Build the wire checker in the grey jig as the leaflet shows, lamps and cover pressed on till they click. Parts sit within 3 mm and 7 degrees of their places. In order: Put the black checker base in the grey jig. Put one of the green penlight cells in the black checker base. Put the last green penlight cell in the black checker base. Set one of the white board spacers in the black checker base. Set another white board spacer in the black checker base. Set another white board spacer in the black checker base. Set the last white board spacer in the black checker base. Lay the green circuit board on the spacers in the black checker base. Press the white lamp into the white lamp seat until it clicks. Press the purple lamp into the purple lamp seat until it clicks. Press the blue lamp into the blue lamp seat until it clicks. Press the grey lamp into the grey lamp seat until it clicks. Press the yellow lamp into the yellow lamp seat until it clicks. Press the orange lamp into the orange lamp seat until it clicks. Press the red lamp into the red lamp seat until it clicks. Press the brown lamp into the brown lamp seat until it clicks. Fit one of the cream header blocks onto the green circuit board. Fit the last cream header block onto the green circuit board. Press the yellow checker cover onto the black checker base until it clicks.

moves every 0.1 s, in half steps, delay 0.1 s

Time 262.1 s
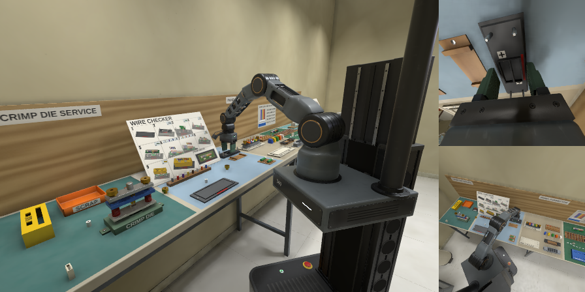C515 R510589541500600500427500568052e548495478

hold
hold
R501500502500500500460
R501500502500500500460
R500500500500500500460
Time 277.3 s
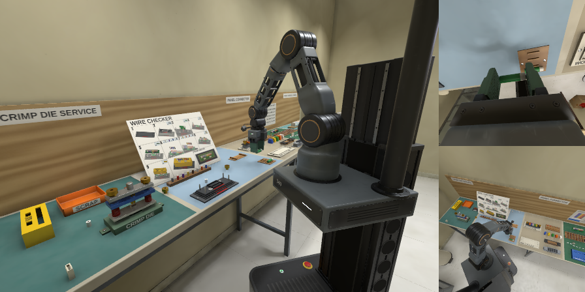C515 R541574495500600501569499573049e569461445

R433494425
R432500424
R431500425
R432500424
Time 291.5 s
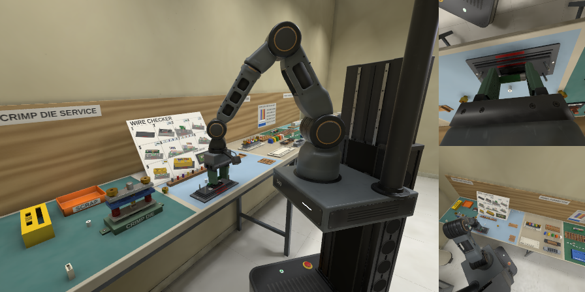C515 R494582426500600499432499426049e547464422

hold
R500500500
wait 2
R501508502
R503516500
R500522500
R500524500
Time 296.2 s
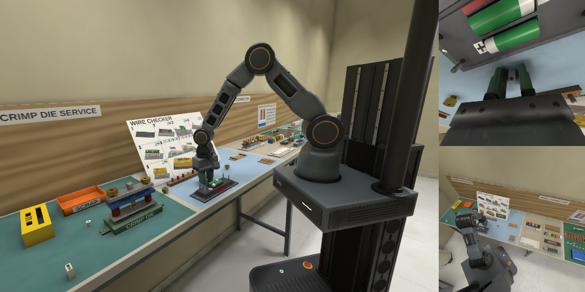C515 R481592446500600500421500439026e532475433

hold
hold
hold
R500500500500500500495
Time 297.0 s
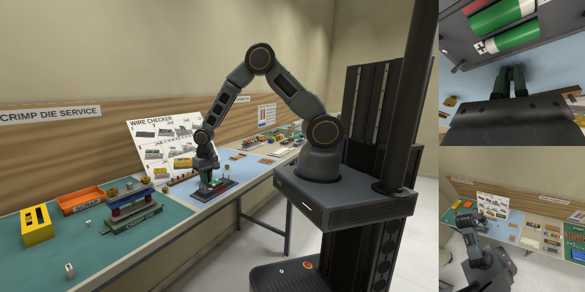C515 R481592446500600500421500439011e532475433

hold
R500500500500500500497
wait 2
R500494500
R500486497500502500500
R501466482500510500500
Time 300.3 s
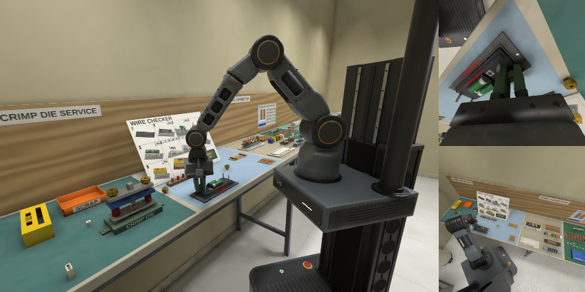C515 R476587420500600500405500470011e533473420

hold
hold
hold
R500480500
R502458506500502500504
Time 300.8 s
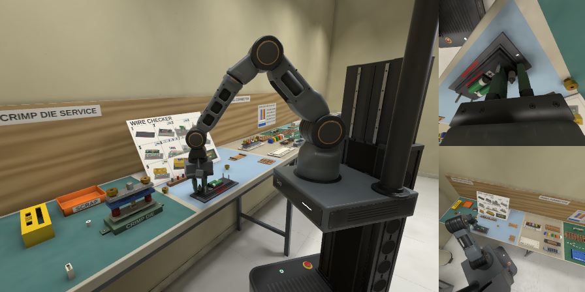C515 R476587420500600500405500470022e534473420

R515454529497512500500
R529460556494522499500
R541468577492530499500
R551474587490534497500
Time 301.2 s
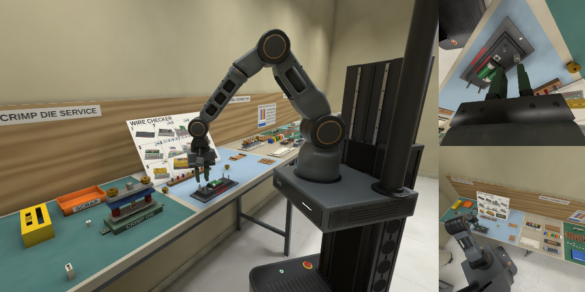C515 R480578429500600498402499481025e542467425

R556484591492534499500
R559492591492534499500
R560498590492534499500
R559500591493534501500
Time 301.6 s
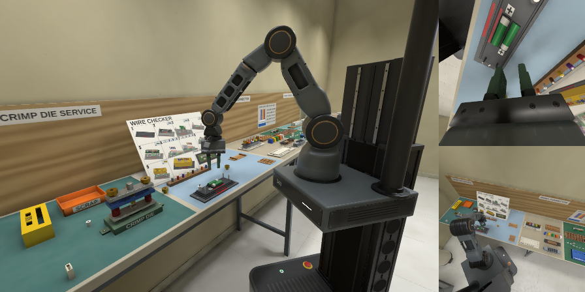C515 R493575449499599490400500508026e550464434

R556502594491536502500
R550500596491536502500
R542500599491536502500
R534500601492536503500
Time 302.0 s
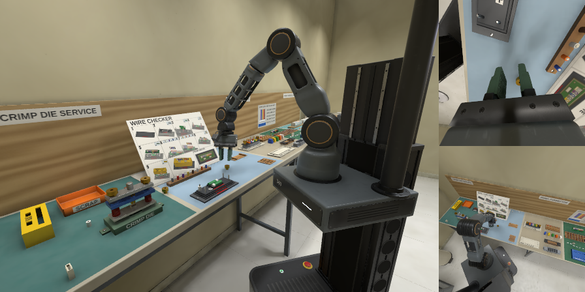C515 R505574469494598484406500535026e555464443

R520502604492536503500
R510500604492536503500
R499500605494536505500
R490498607495536507500
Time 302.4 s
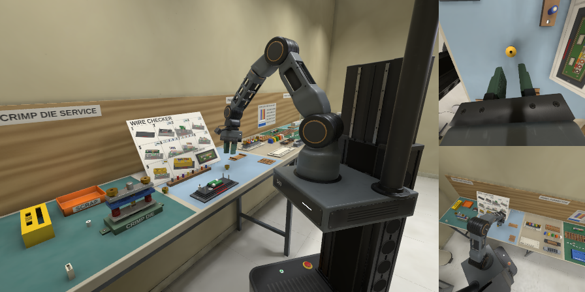C515 R508574492486597480420500559026e555469455

R480500607495536507500
R472500606495536507500
R466498606495534507500
R462498604495534507500
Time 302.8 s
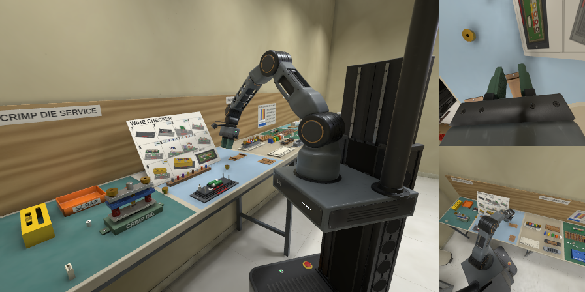C515 R503574516476595481439500579026e553479468

R459500603496534508500
R457500600497536510500
R448502586497536510500
R435504569499534508500
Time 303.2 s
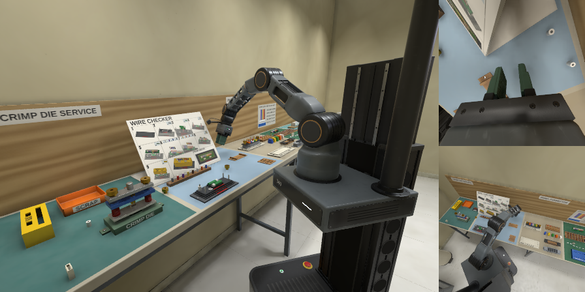C515 R494574538466593485462500592026e549494479

R418506544499532508500
R410510522499530508500
R429518507501520507500
R460522501501510504500
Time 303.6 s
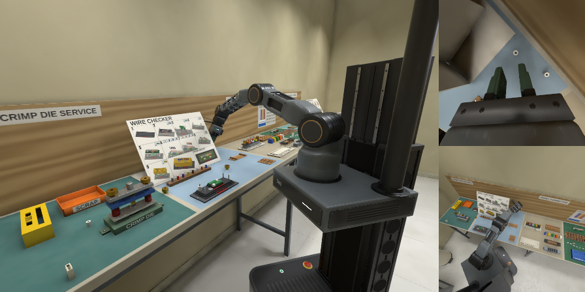C515 R478576547458590493484500599026e542508482

R483516501
R494508499500502500500
R499504498
R499504498
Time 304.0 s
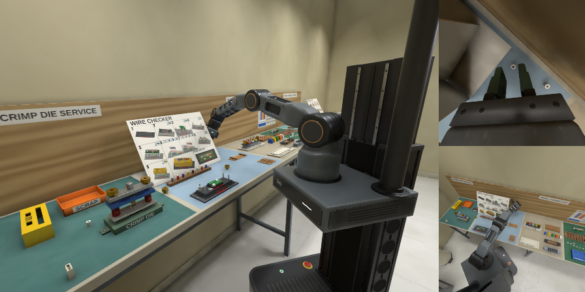C515 R475579547457590494487500599026e541510482

hold
hold
hold
R496518501
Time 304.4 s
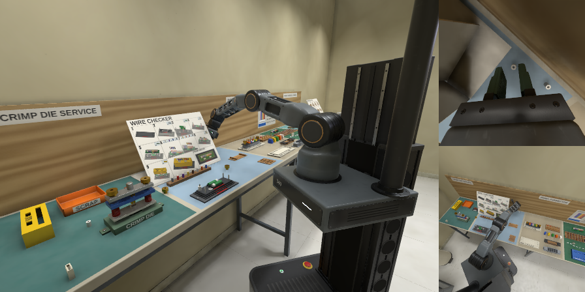C515 R474580547457590494487500599026e541510482

R491536502
R492540499
R494532499
R498530501
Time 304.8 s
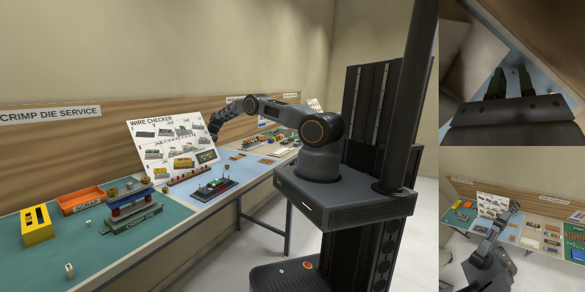C515 R473588547457590494487500599026e540516483

R500526500
R502516499
R500504500
hold
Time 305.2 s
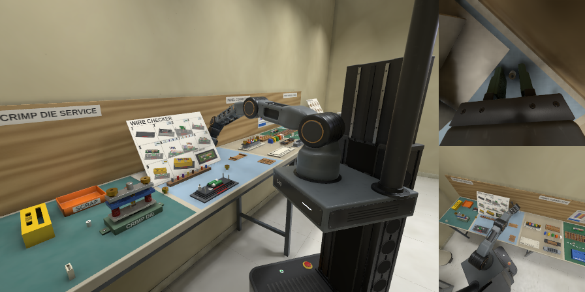C515 R473591547457590494487500599026e540518484

R500500500500500500495
hold
hold
R500500500500500500495
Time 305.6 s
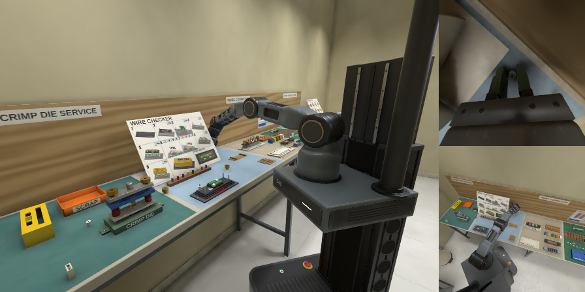C515 R473591547457590494487500599021e540518484

hold
R500500500500500500495
hold
R500500500500500500497
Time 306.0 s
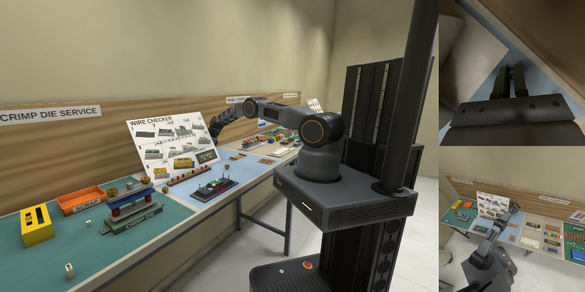C515 R473591547457590494487500599011e540518484

hold
R500500500500500500497
hold
R500500500500500500497
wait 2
R500494500
R503486498
R527470489500496500500
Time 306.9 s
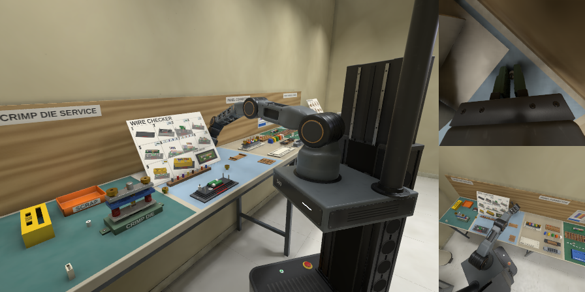C515 R473591547457590494487500599011e540517483

R555458480500490500500
R576448471500486500500
R580446463500484500500
R575448446500482500500
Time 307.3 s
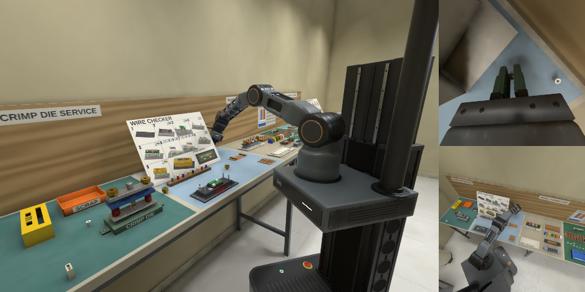C515 R486581542457590491480500598011e548497480

R566456428499482498500
R548472409499482498500
R528488397499482498500
R515496389499484498500
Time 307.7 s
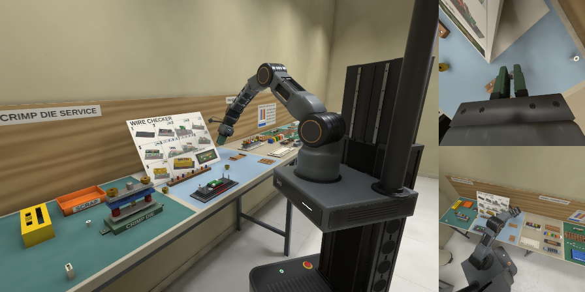C515 R498573525459590486467500594011e554479469

R509500389497484500500
R506502388498484501500
R503502391500484500500
R502502389499482498500
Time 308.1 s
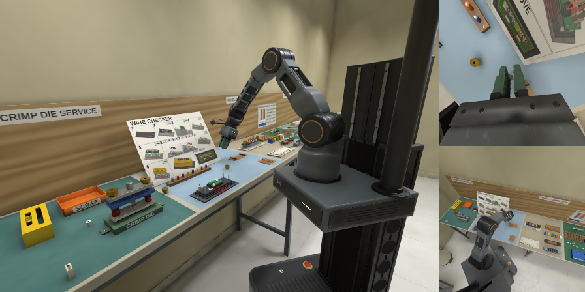C515 R501573501461590481456500590011e557469457

R502502389499478498500
R500500390498476501500
R497500390498478501500
R497502390499478498500
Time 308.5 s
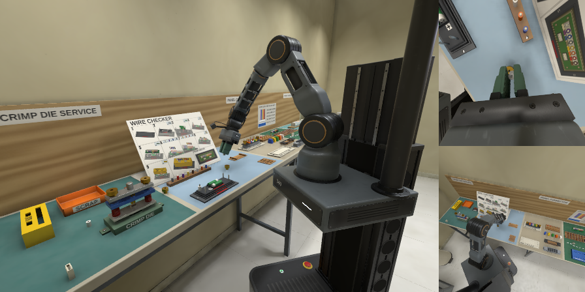C515 R501573477464590475442500582011e558464446

R497502390499478498500
R498500394498480501500
R497502406498482501500
R498510436500486500500
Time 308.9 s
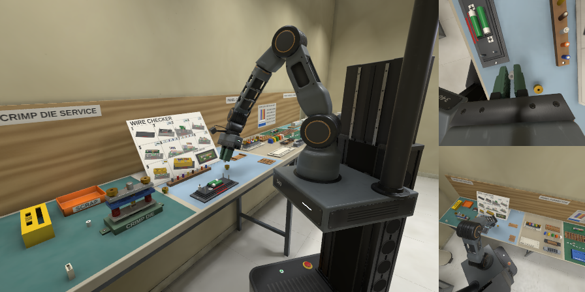C515 R501573453469590470430500572011e559461436

R498518466500492500500
R499516486
R498510497
R498504501
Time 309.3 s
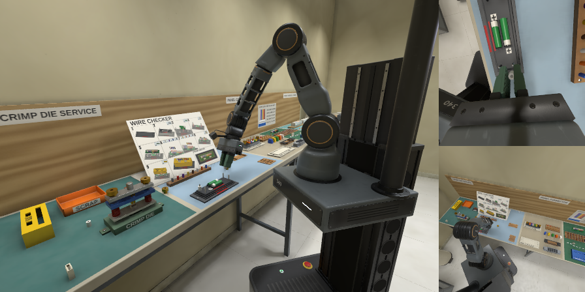C515 R501576446471590468427500568011e557461436

hold
R500500500
hold
hold
R492508493
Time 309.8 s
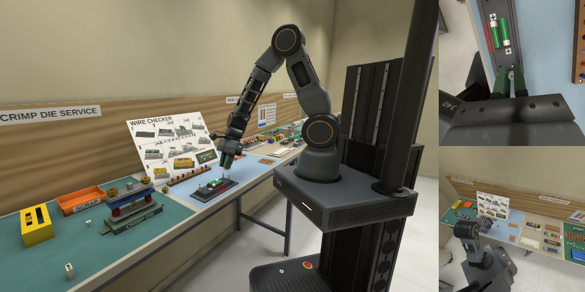C515 R501576446471590468427500568011e557461436

R484516487
R487528490
R496538498
R500536500
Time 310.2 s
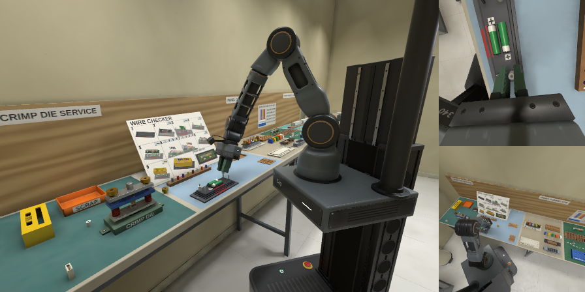C515 R498582444471590468427500568011e551464438

R500526500
R502514499
R500504500501500502511
hold
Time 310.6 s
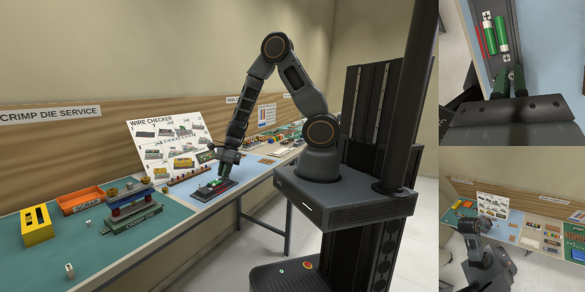C515 R498586444470590468427500568011e549466440

hold
hold
hold
hold
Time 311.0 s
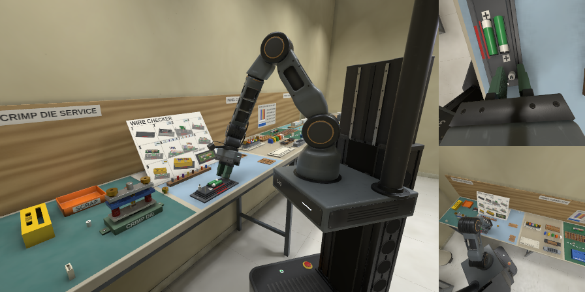C515 R498586444470590469427500568022e548466440

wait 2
R500480500
R501458504500502500504
R501450524500510500500
R501454550500522500500
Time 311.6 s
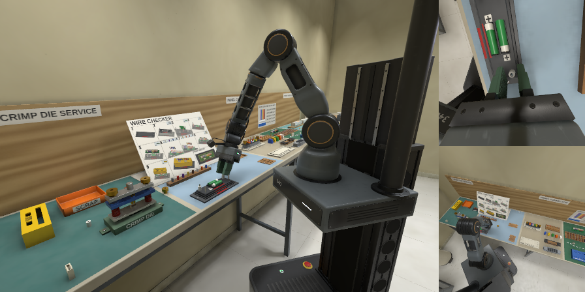C515 R498580445470590469428499569022e554463437

R503464569500530500500
R508478578500532500500
R509490589500534500500
R513496597500536500500
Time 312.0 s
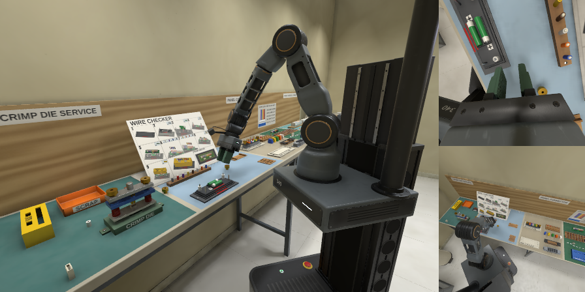C515 R499573461463590477445499584026e559462440

R514498601500536500500
R513500604500536500500
R510500604500536500500
R508500603502534499500
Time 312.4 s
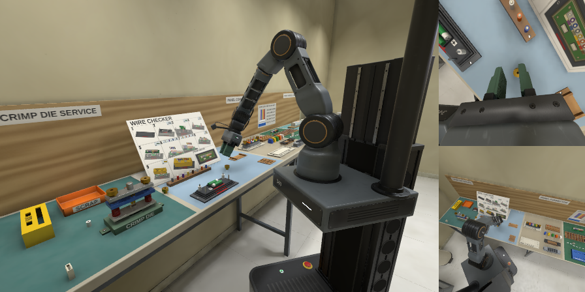C515 R502573484458590487470500596026e560464448

R502500603502534499500
R498500604500536500500
R494500602500536500500
R489500600502536499500
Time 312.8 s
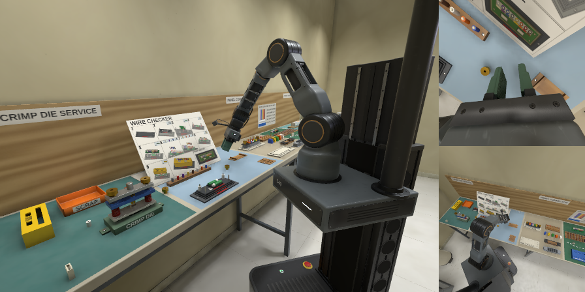C515 R502573507456590498497500600026e558469458

R482500600502536499500
R478500601501536502500
R474498599501536502500
R471498599500536500500
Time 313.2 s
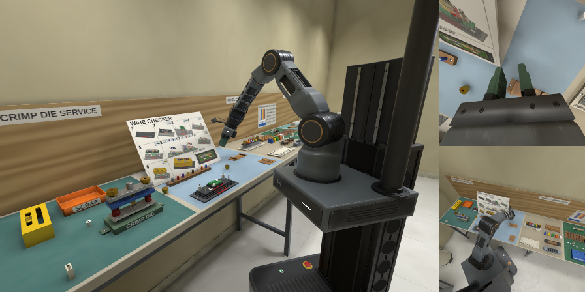C515 R499573529458590510524500597026e554477467

R468500599500536500500
R465500598500536500500
R468500592503536500500
R470502585503536500500
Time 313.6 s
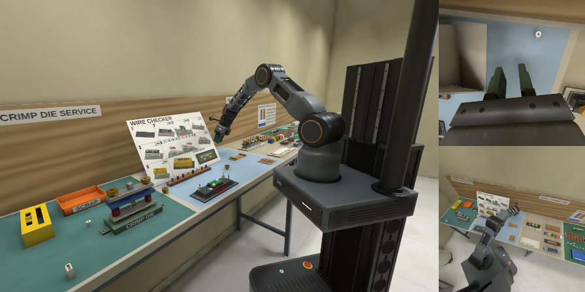C515 R492573551462590521550501587026e549490476

R474508574500530500500
R478516563500522500500
R487524538501514502500
R494528515501506502500
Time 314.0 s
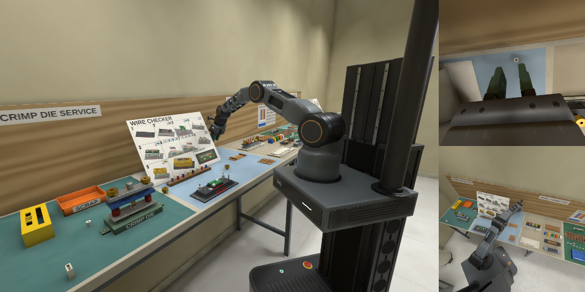C515 R487576566468590528566500575026e545505483

R497520502
R497510500
R499504498
hold
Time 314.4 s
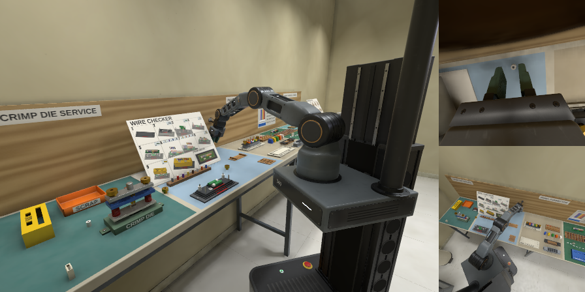C515 R487580567468590529567500574026e544507483

R500502500
hold
hold
hold
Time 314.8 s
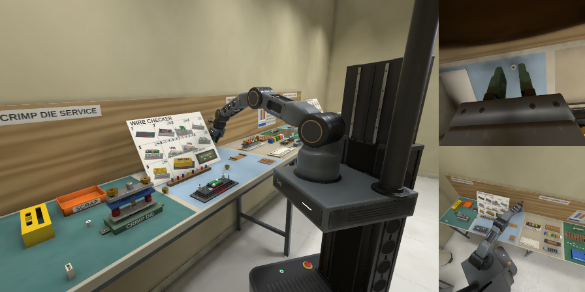C515 R487580567467590529567500574026e544508483

R497518502
R495536507
R495538507
R497532502502502499500
